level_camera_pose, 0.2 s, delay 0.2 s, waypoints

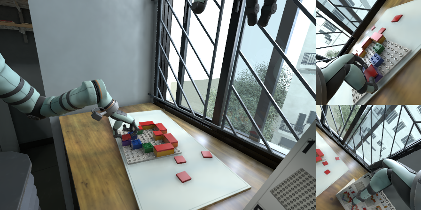R 83 -47 211, 0 100 0, 88 0 48, 81, tips 13 -10 103, 18 89 104, 3 90 105. L -102 317 522, -1 100 1, -93 -1 -36, 16, tips 14 -20 90, 14 -59 92, 5 -37 54. Camera 356, 2 33 94, 100 -5 0
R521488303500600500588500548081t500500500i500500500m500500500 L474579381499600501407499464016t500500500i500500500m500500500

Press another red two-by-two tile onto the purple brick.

L474580380499600501407499463015
